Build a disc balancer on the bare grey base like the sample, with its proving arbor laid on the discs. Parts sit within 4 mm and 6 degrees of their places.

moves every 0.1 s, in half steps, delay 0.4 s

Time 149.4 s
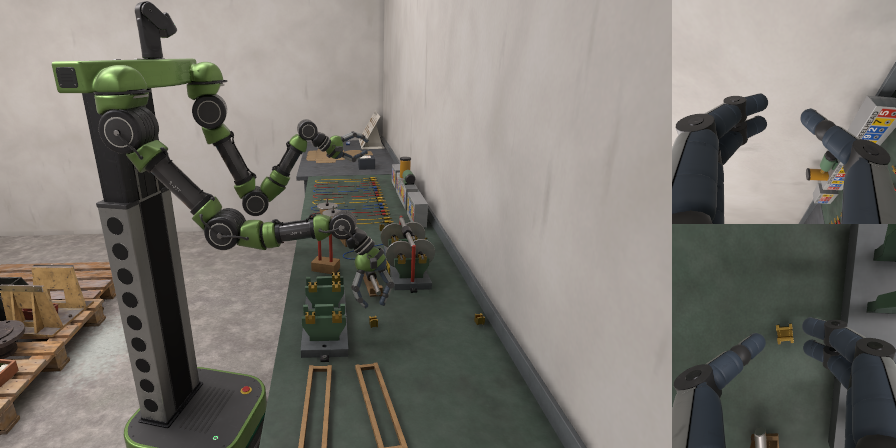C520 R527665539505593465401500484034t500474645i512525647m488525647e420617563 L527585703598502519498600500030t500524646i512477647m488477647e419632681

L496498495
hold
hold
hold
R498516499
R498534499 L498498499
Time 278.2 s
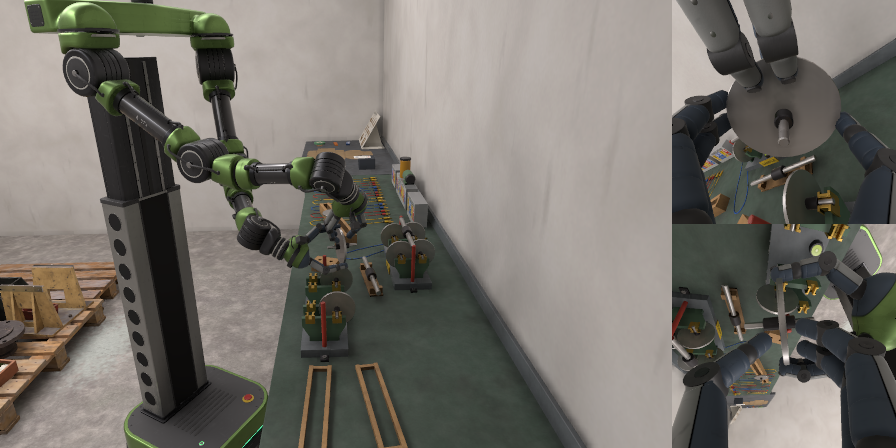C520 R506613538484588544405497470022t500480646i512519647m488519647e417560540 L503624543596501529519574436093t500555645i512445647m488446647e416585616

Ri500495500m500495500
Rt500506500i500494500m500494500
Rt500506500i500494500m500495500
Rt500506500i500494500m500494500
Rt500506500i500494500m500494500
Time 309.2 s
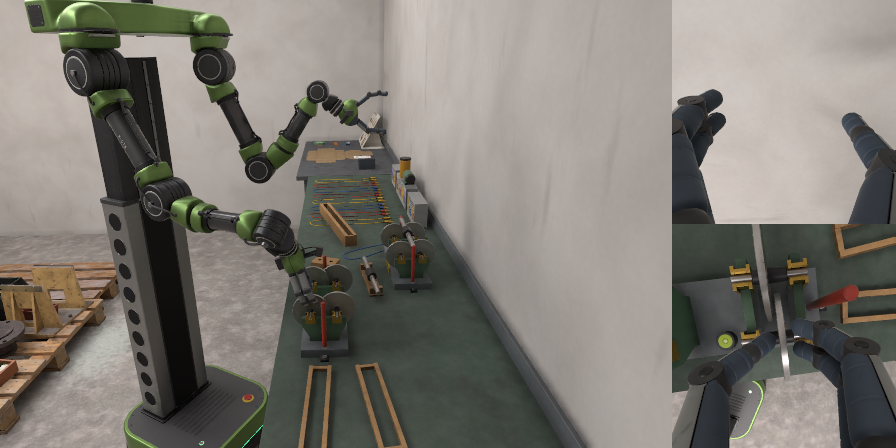C520 R484650519535593492499492400015t500484646i512516647m488515647e387588546 L542547656600502494498600500109t500563645i512438647m488437647e431595663

R440390436454492461500 L482630448584558504500t500488500i500512500m500511500
R432388427448490462500 L482638445588562504500t500495500i500511500m500511500
R431386421446492465500 L482640440591564503500t500495500i500505500m500510500
R432388419445494472500 L483640439590564505500i500504500m500505500
R434388419446496477500 L486642438590564505500
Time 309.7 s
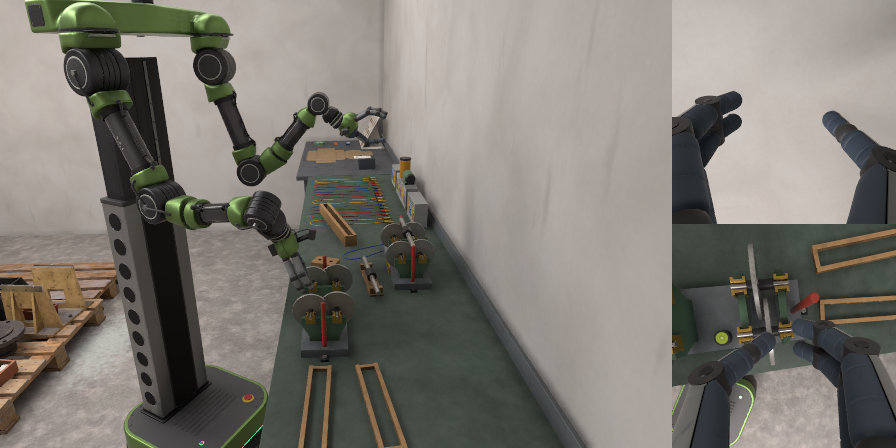C520 R480633514545587481500479402015t500484646i512516647m488515647e377593549 L540565649595511470501593538067t500541645i512458647m488456647e419598663

R434388419446496482500 L486640438590562505500t500489498i500510498m500507498
R436386420445498486500 L486640438590562505500t500496499i500503499m500504499
R433388420445500490500 L484638437591564503500t500501500i500499500m500501500
R433388420446502493500 L482638436591564503500t500505501i500496501
R433388420446502496500 L482638436591564503500
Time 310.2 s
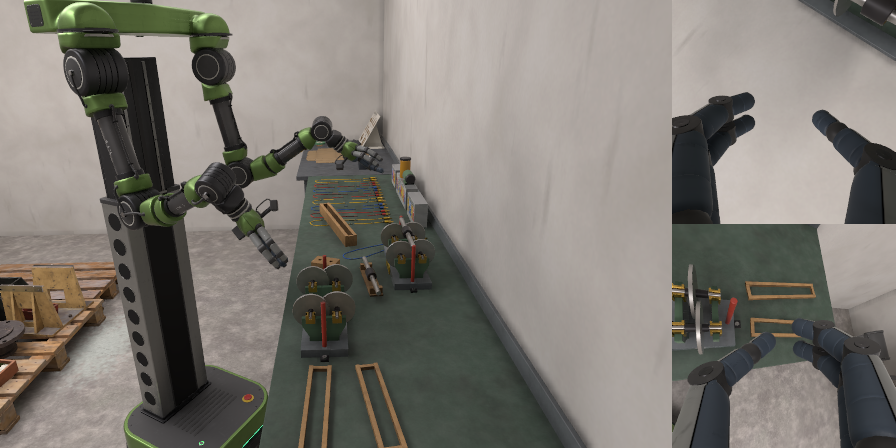C520 R466609496564561454496443418015t500484646i512516647m488515647e363598554 L536596636574542447529552581052t500535645i512466647m488465647e412600662

R435388421447504499500 L484640434590562505500
R436386420448504501500 L484642434590562505500
R436388420449506504500 L484640434590562505500
R436388420449508507500 L484630437584558504500
R436388420453508509500 L485614444575552503500
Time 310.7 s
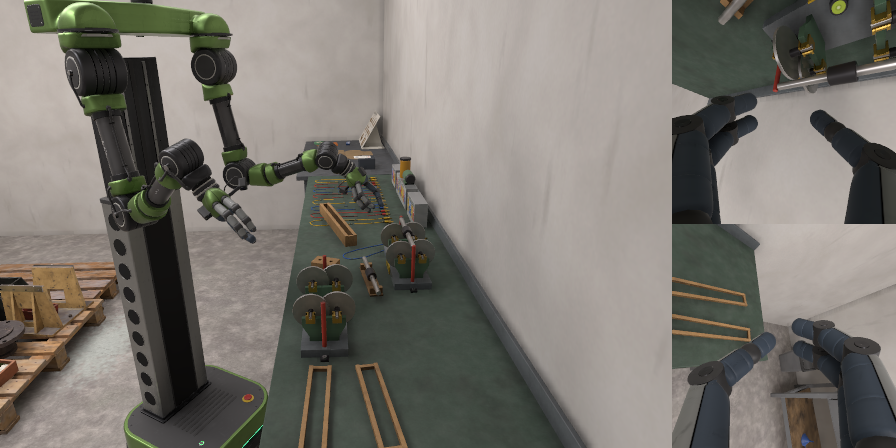C520 R454587481568538437493418443015t500484646i512516647m488515647e360599554 L533624624551574456563503577049t500534645i512467646m488468647e412599660

R441396427456510511500 L487590455557542502500
R446406435462508510500 L489566468541532501500
R457426451471508510500 L492538481522518502500
R468444464477506507500 L496518495511508502500
R481466481
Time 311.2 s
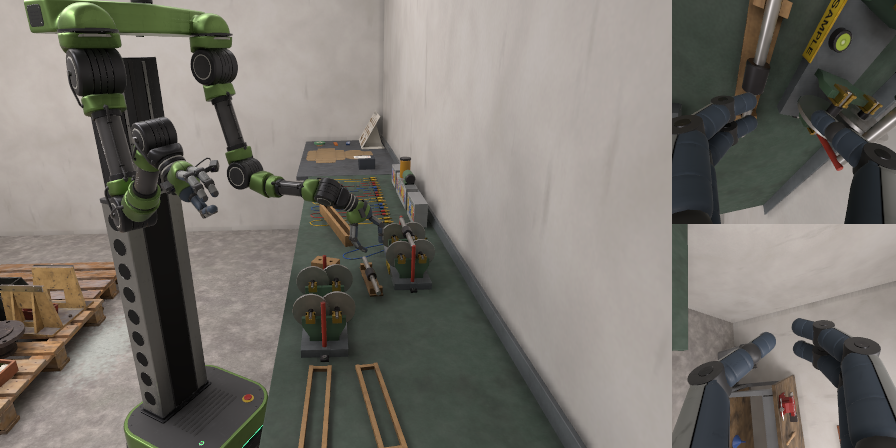C520 R440563463564515425495403477015t500484646i512516647m488515647e362597548 L530653611537593492589468532050t500534645i512467646m488468647e419597652

hold
R497494501
hold
hold
L497498501
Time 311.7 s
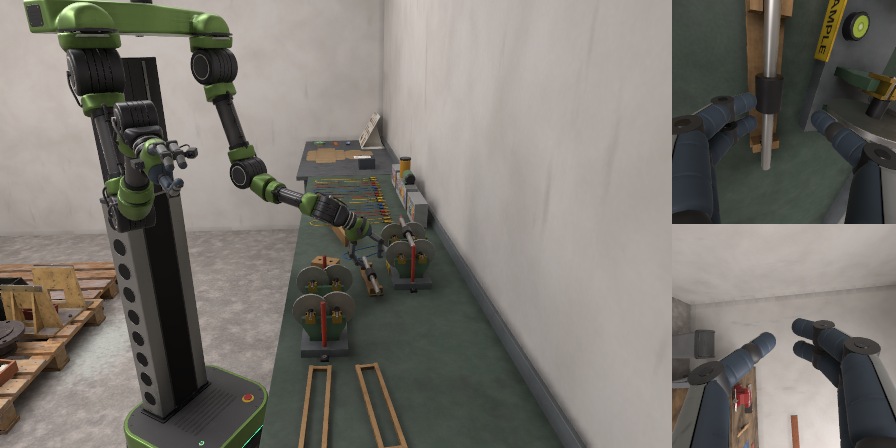C520 R432548452560502420501400498015t500484646i512516647m488515647e365595541 L528662607535593505593464512050t500534645i512467646m488468647e422596648

hold
hold
R500498504 L499498502
hold
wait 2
L499516502
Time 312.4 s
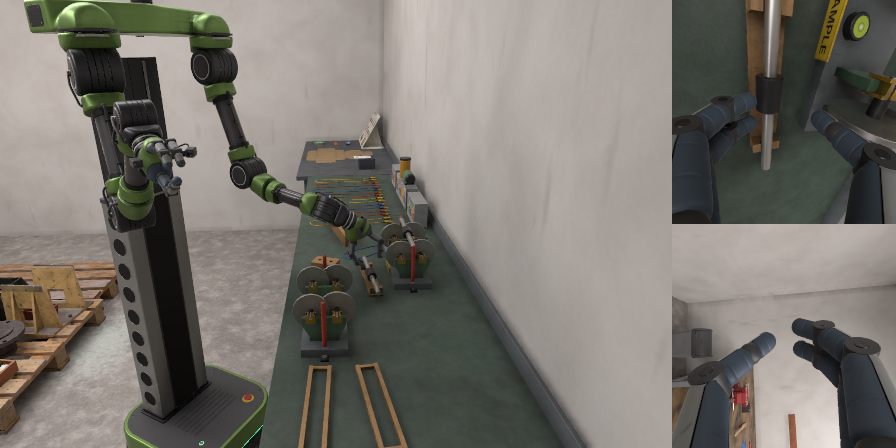C520 R431547452560502420501400498015t500484646i512516647m488515647e365595541 L528662607535593505593464512050t500534645i512467646m488468647e422596648

L500536500
L502558501498502499500
L502566501
L501562503
L499550502
R496498502 L497532501
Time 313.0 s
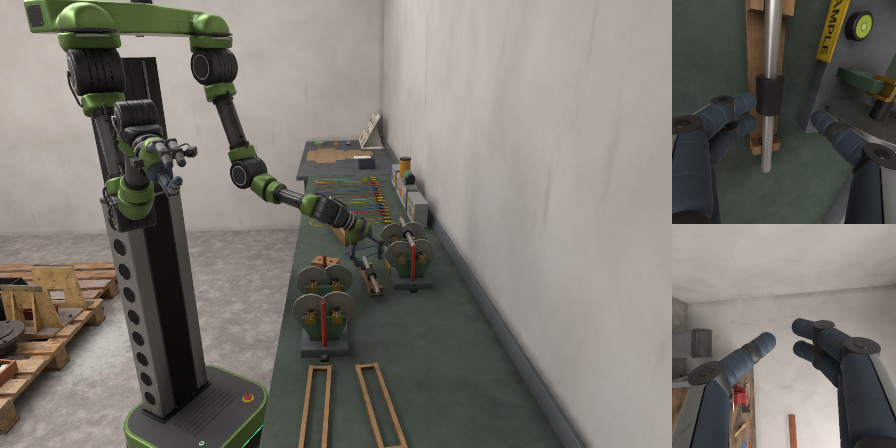C520 R432547452560502420501400498015t500484646i512516647m488515647e365595541 L528666607535593505593464512050t500534645i512467646m488468647e423595647

hold
hold
Lt500496500i500504500m500504500
Lt500488500i500512500m500512500
Lm500512500
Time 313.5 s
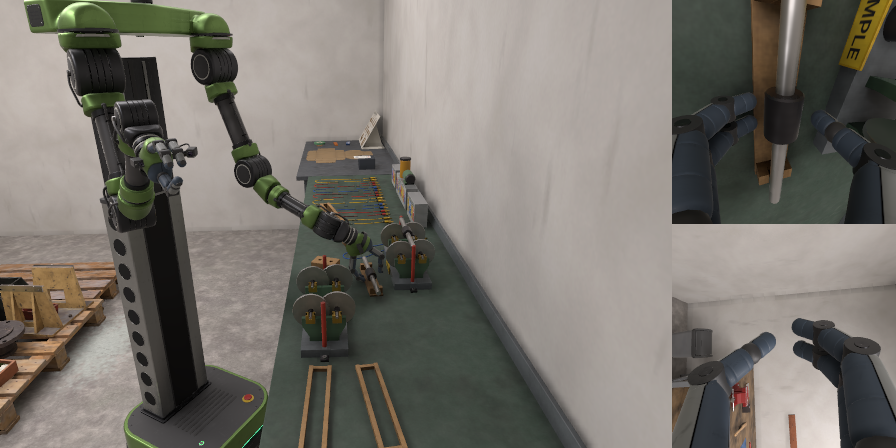C520 R432547452560502420501400498015t500484646i512516647m488515647e365595541 L529677607536593504593464512050t500534645i512467646m488468647e427594645

Lt500488500i500512500m500512500
Lt500498499i500502499m500502499
Lt500489496i500509497m500509497
Lt500479491i500517494m500517494
Lt500472487i500524491m500524491
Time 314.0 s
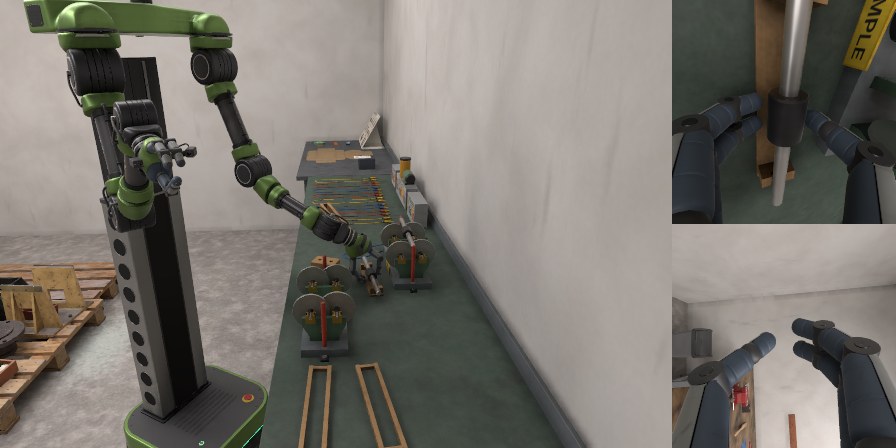C520 R431547452560502420501400498015t500484646i512516647m488515647e365595541 L528677606536593504593464512036t500526646i512473647m488473647e427594645

hold
Li500525491m500526491
Lt500481492i500522492m500523492
Lt500492498i500515495m500515495
L497490501t500493500i500512497m500510498
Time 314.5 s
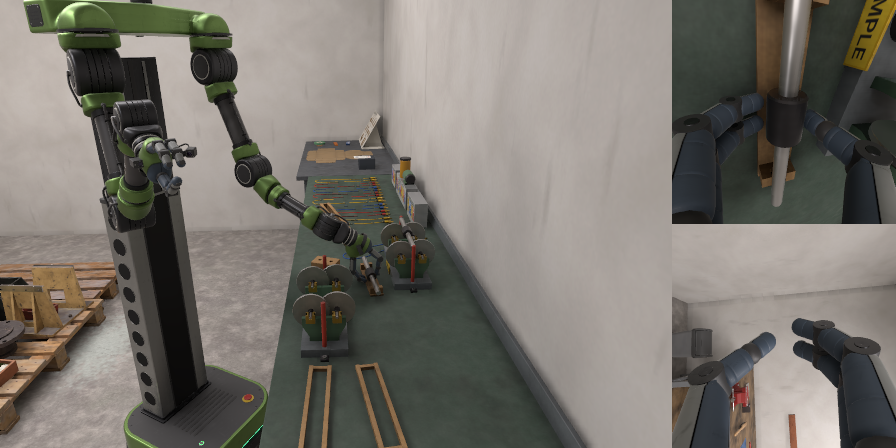C520 R431547452560502420501400498015t500484646i512516647m488515647e365595541 L528677606535594504593465512033t500523644i512473647m488473647e427594645

L497476501t500492499
L497462501t500493498i500509497m500507498
L499442502t500496500i500506499m500506499
L497428501t500501502i500503500m500502500
L497428501t500504503i500501501m500500501
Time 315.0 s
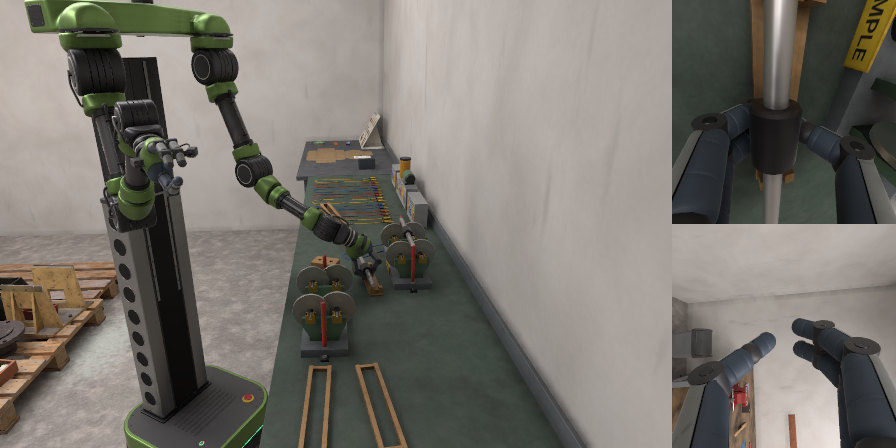C520 R432547452560502420501400498015t500484646i512516647m488515647e365595541 L529678607536593504593464512000t500503638i512494642m488495642e427594645

L497440501t500505503i500499501m500498501
L497462501t500505503i500499501m500496502
Lt500504502i500499500m500496501
Lt500503501i500501499m500497501
Lt500502500
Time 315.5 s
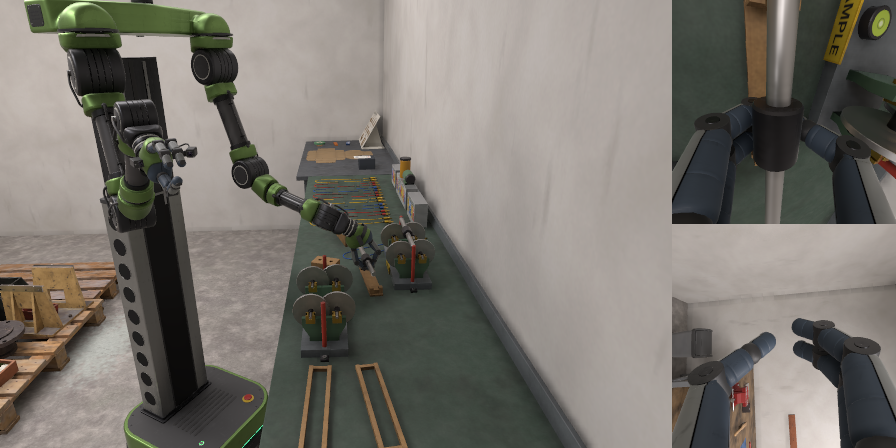C520 R432547452560502420501400498015t500484646i512516647m488515647e365595541 L529666606536593504592464512000t500506642i512491645m488493644e422596648

Lt500501500i500503499
L496490500i500503499m500501500
L489478487501500503500m500501500
L481464473500502504500t500500499
L469442447499502509500i500504498m500501499
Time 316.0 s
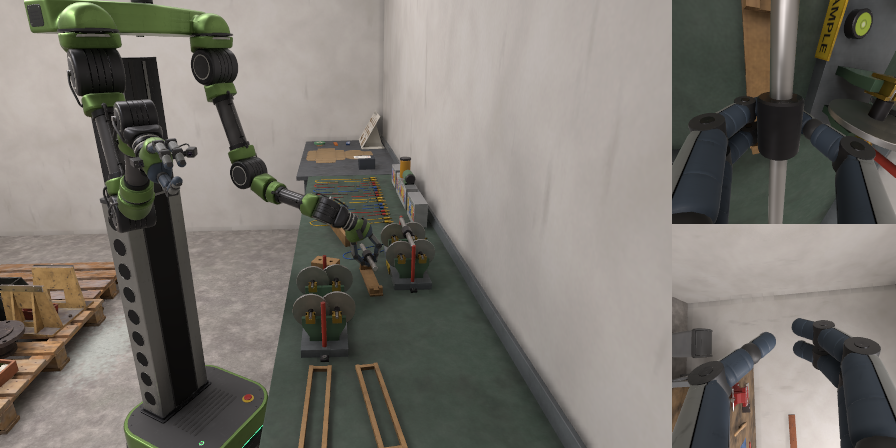C520 R432547452560502420501400498015t500484646i512516647m488515647e365595541 L529663606536593504593464512010t500513645i512484647m488486647e422596648

L458426426500504512500
L445414404500504516500t500499500
L438410390499506518500
L432412380499506521500
L429418373498506522500
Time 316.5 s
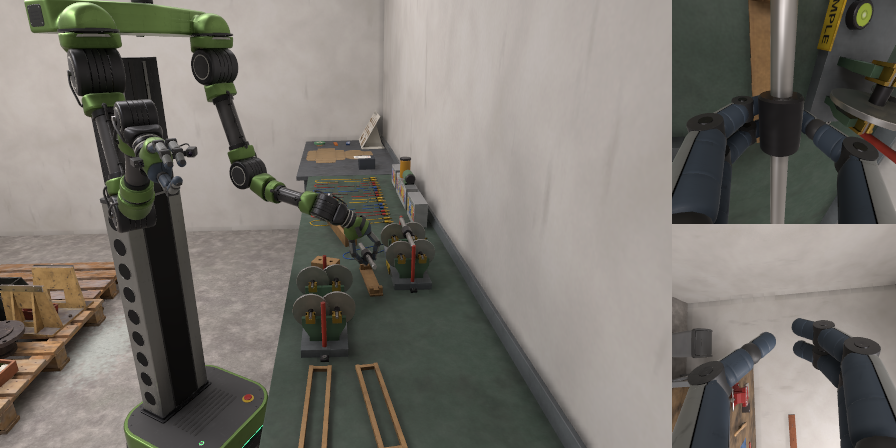C520 R432547452560502420501400498015t500484646i512516647m488515647e365595541 L526659603534594504593466511015t500515645i512482648m488485647e421596648

L427432370500506523500t500497499
L423444368500506523500
R498498503 L422458365500506523500
L422470365500506523500
L429492373499506521500
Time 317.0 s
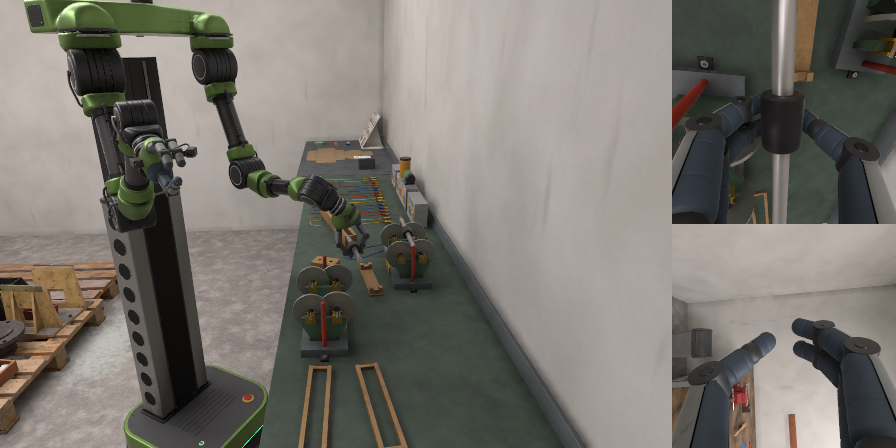C520 R432547452560502420501400498015t500484646i512516647m488515647e365595541 L514642580522598502597478508018t500517646i512481648m488484647e423593639

L438512393499506518500
L459530429499504513500
L477538465
L492530490
hold
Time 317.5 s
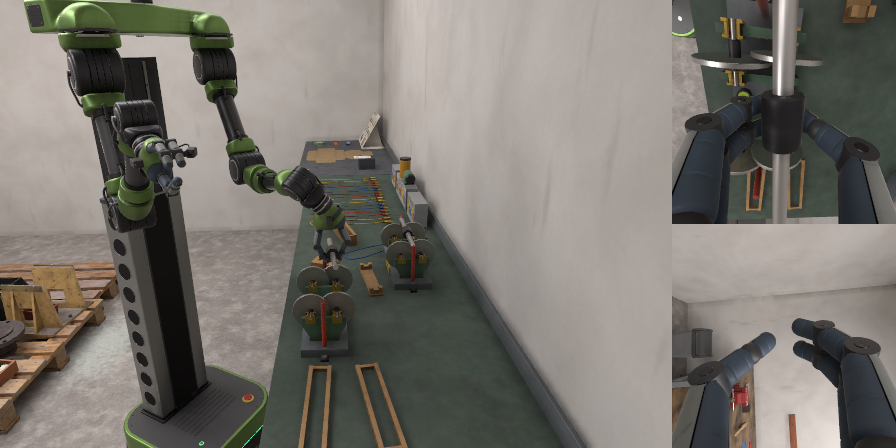C520 R432547452560502420501400498015t500484646i512516647m488515647e365595541 L496636548505600502600495503018t500517646i512481648m488484647e428582618

hold
hold
hold
hold
hold
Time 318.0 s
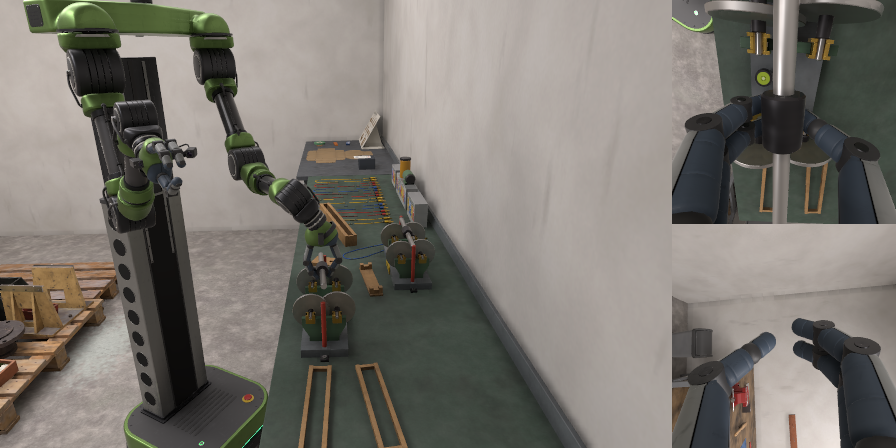C520 R432547452560502420501400498015t500484646i512516647m488515647e365595541 L491643541500600502600500502018t500517646i512481648m488484647e428579614

L500492504
L501492505
hold
hold
hold
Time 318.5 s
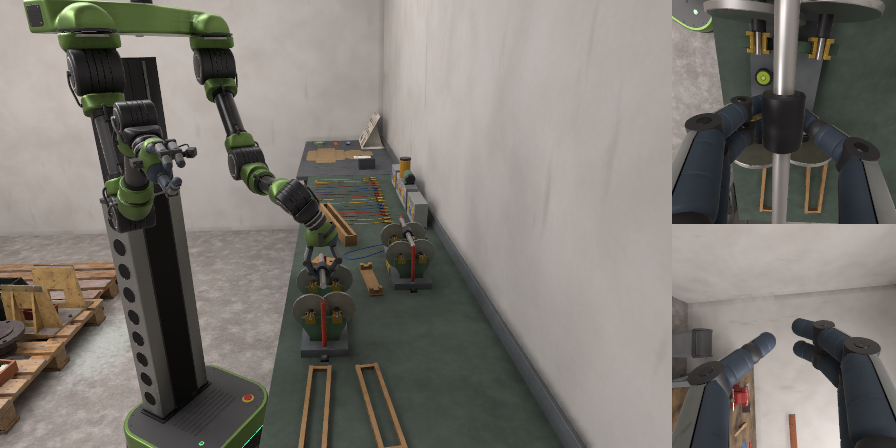C520 R431548452560502420501400498015t500484646i512516647m488515647e365595541 L491643541500600502600500502018t500517646i512481648m488484647e428579614

L499494502503502499500
L499498502504502500500
L499506502504502500500
L498514503
L498520503
L498522503t500497499i500504499
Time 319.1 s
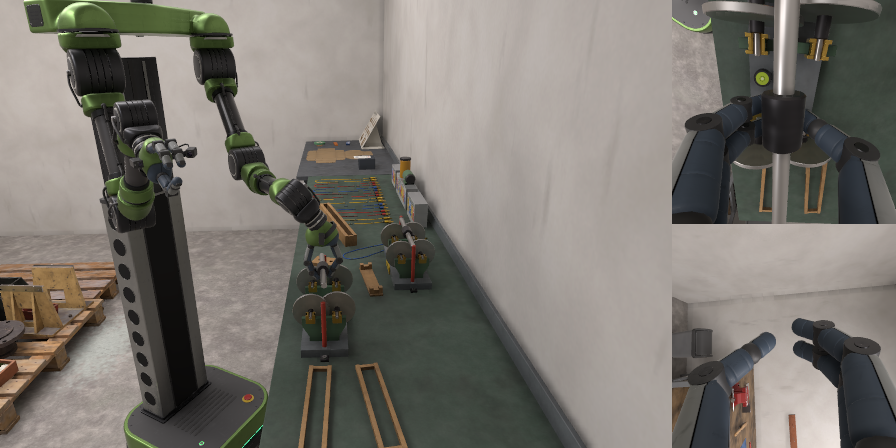C520 R432547452560502420501400498015t500484646i512516647m488515647e365595541 L492643541500600503600500501018t500517646i512481648m488484647e429579614

L498514503t500499500i500501500m500501500
Lt500501500i500499500m500499500
Lt500502500i500498500m500498500
Lt500503499i500497499m500497499
Lt500502499i500497499m500498499
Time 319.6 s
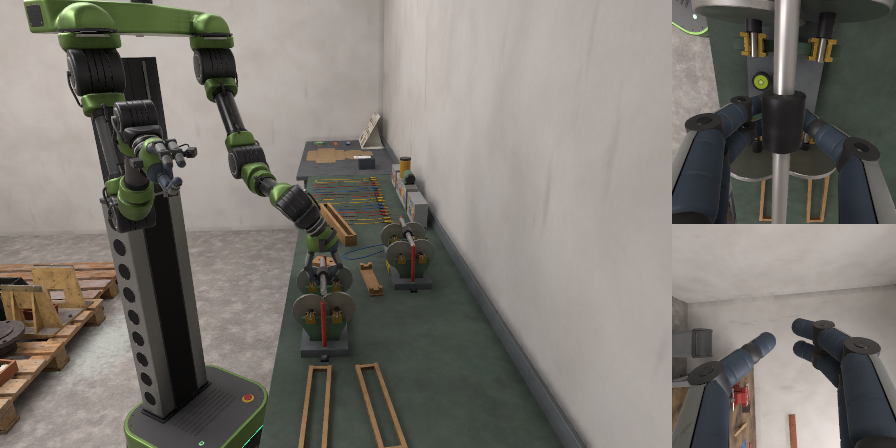C520 R432547452560502420501400498015t500484646i512516647m488515647e365595541 L492648541500600504600500501018t500518647i512481648m488484647e429578612

Lt500508498i500491498m500492498
Lt500512498i500487498m500487498
Lt500512498i500491499
Lt500505499i500497500m500495500
Lt500499500
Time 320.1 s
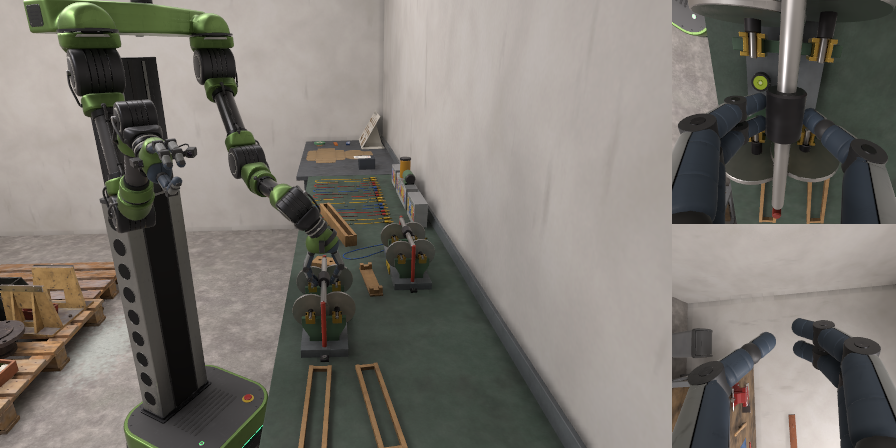C520 R431547452560502420501400498015t500484646i512516647m488515647e365595541 L492647541500600504600500501031t500525647i512476648m488477648e429578612

hold
hold
Lm500501500
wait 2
L500480504
L500460504t500504500i500496500m500496500
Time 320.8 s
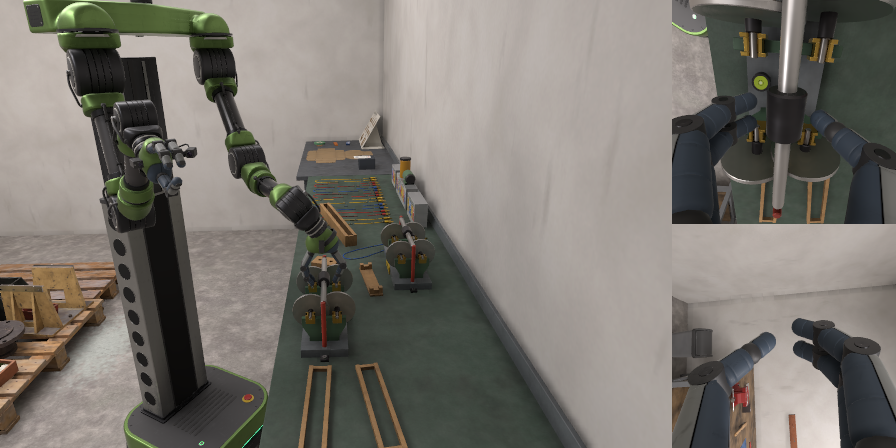C520 R431547452560502420501400498015t500484646i512516647m488515647e365595541 L492647541500600504600500501049t500533645i512468647m488468646e429578612

L495432504t500506500i500494500m500494500
L488412509i500495500
L472392516
L460380525
L448374529
L445374533
L447384531
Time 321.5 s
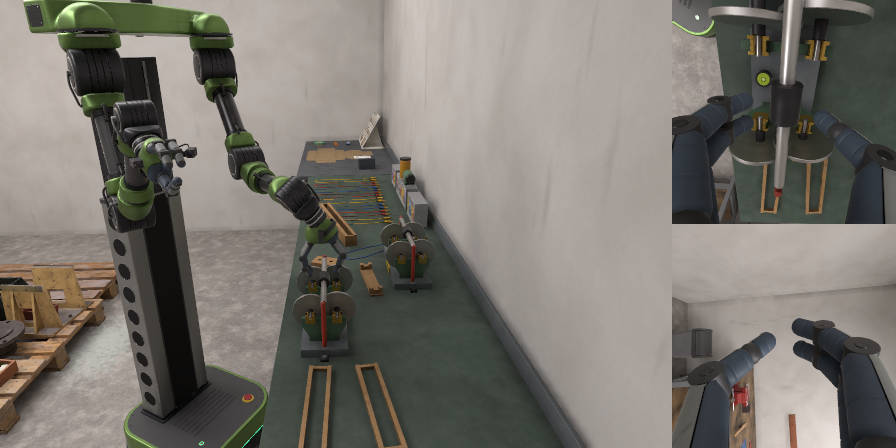C520 R432547452560502420501400498015t500484646i512516647m488515647e365595541 L491638542500600504600500501057t500538645i512463647m488463646e428579613

L453398528
L464420521
L475442515
L485466510
hold
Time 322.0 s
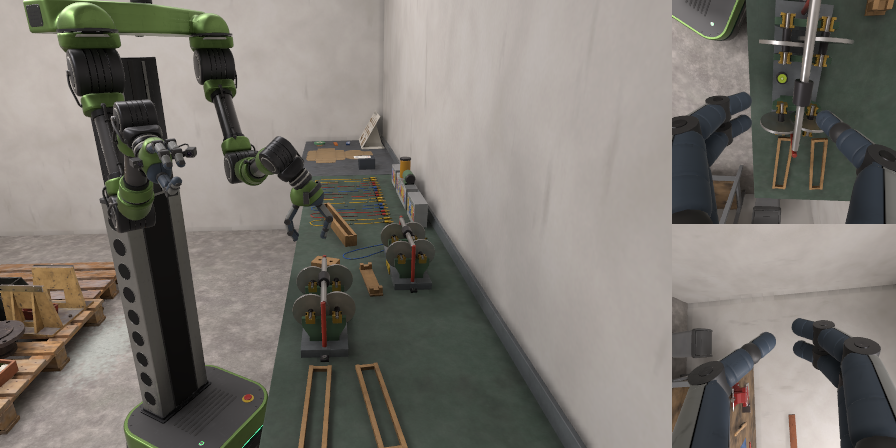C520 R431547452560502420501400498015t500484646i512516647m488515647e365595541 L482613547500600503600500501060t500539645i512462647m488462646e424583617

L497494505
hold
hold
hold
hold
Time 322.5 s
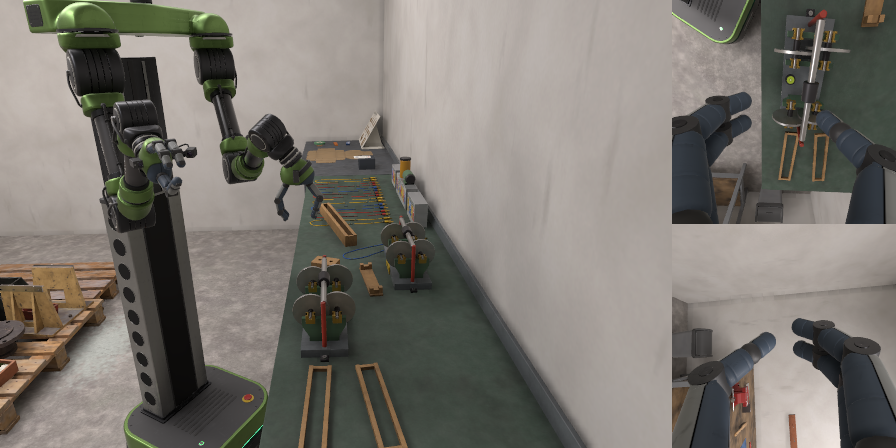C520 R431547452560502420501400498015t500484646i512516647m488515647e365595541 L476601549500600504600500501060t500539645i512462647m488462646e423583616

hold
hold
hold
hold
hold
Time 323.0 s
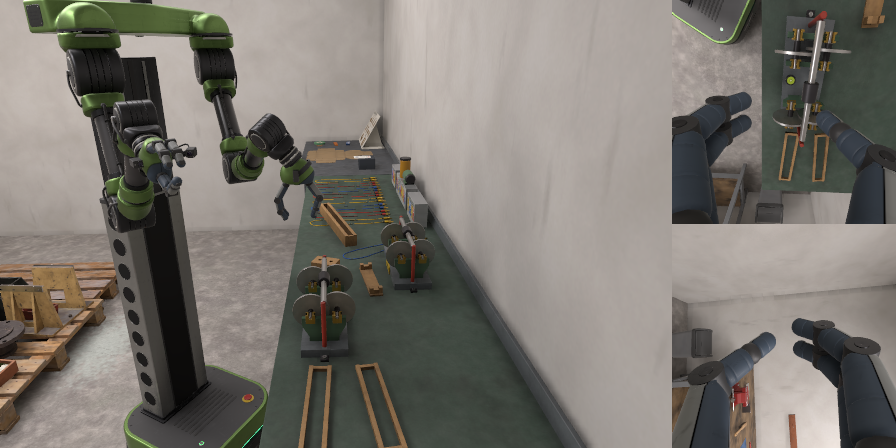C520 R431547452560502420501400498015t500484646i512516647m488515647e365595541 L476601550500600504600500501060t500539645i512462647m488462646e423583616

hold
hold
hold
hold
hold
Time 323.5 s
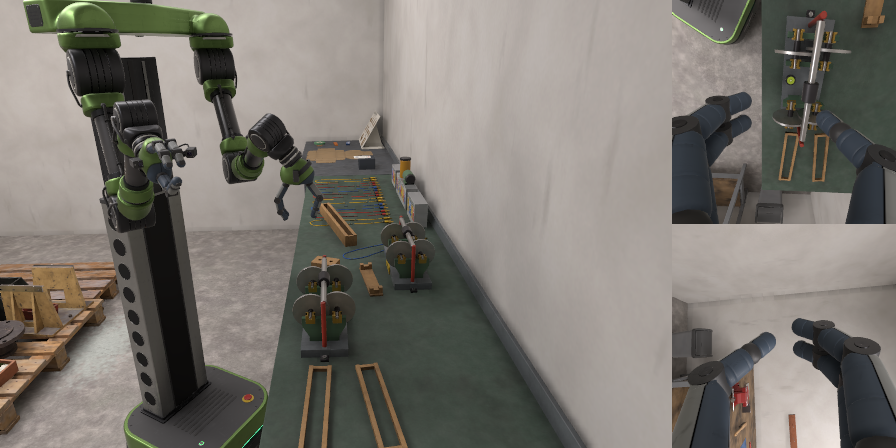C520 R431547452560502420501400498015t500484646i512516647m488515647e365595541 L476601550500600504600500501060t500539645i512462647m488462646e423583616

done
